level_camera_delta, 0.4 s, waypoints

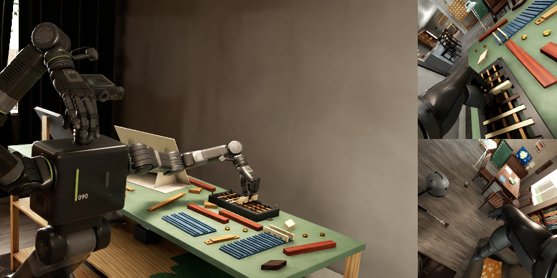R -286 209 1090, 0 100 0, 73 0 -68, 96, tips 15 -12 123, 21 106 124, 4 106 125, -13 107 122, -28 104 102. L 225 643 2039, 7 100 -4, -70 8 71, 0, tips 15 -37 124, 16 -56 126, 6 -44 70, -10 -41 63, -21 -39 56. Base. Camera 1572, 1 19 98, 100 -7 0

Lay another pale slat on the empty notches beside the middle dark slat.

R500500500500500500500t500500500 L500503501502500498500t500497499i500503499m500500501r500500500l500500500
